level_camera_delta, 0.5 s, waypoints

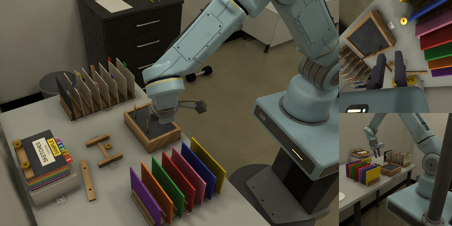R 18 579 584, 7 97 24, 26 22 -94, 19. Base. Camera 1507, 3 67 74, 100 -5 0

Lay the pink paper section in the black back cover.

R528495449502570529500 B500500500
